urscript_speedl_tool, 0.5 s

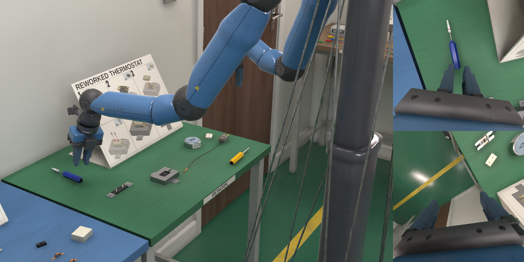R 122 755 2124, 0 100 0, -83 0 -55, 92. L -355 839 1662, -25 95 19, 85 12 52, 22. Base. Camera 916, 0 41 91, 100 -1 0

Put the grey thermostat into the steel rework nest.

speedl(in_tool([0.167, 0.129, 0.135, 0.01, -0.01, 1.54]), a=5) # right
rq_move(135) # right
speedl(in_tool([-0.155, 0.101, -0.021, -0.33, -0.30, 1.53]), a=5) # left
rq_move(197) # left
set_base([0.000, 0.000, 0.000])
